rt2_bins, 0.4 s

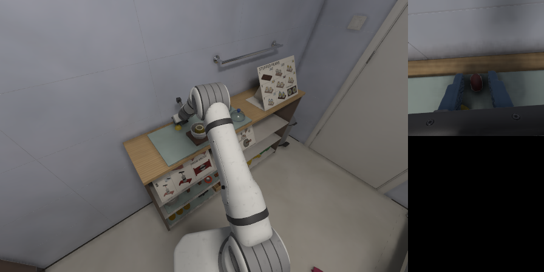R 816 175 830, 57 32 -76, 48 -88 -1, 34. Camera 5 137 1472, 71 -11 -70, -16 -99 0

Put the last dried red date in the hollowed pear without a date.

0 128 127 128 128 128 128 228
